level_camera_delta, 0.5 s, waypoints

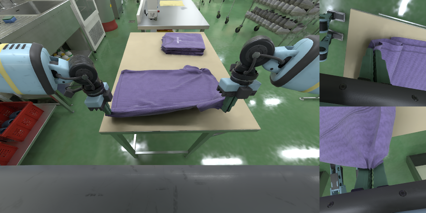R 266 360 244, 1 97 -25, 100 0 4, 5. L -235 417 265, 0 100 -9, -3 9 100, 2. Base. Head 0 55. Camera 1290, 0 82 57, 100 0 0

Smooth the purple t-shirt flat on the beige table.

R501501494500500500495 L500500496500500500503 B500500500
